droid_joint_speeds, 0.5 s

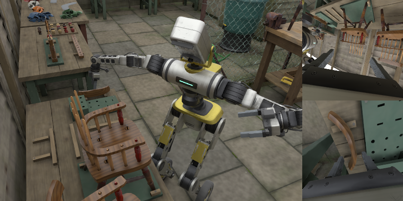R joints 129 123 -115 45 76 -74 -42, 41 -777 112, 15 -10 -98, 52 85 0, 56. L joints 129 122 -94 122 148 -84 -48, 254 328 474, 38 -86 -34, 91 41 0, 110. Torso joints 313. Base. Camera 1049 451 1089, -67 -47 -58, -59 81 3

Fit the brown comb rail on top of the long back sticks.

[0.29, -0.05, -0.28, -0.28, -0.01, 0.12, -0.14, 0.49, 0.00, 0.00, 0.00, 0.00, 0.00, 0.00, 0.00, 0.00, 0.000, 0.000, 0.000, 0.000]
